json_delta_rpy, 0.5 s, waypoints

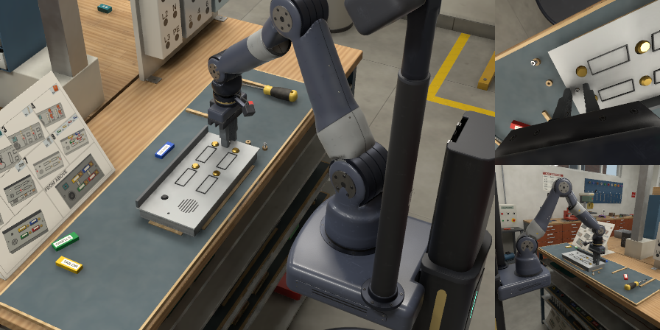R 472 -145 60, 0 0 -100, 9 100 0, 24. Base. Camera -330 1218 1293, 37 -67 -64, -88 -47 -2

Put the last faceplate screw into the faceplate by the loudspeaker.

{"arm": {"position": {"x": -10.3, "y": -7.2, "z": 15.8}, "rotation": {"roll": 0.0, "pitch": 0.0, "yaw": 2.0}}}
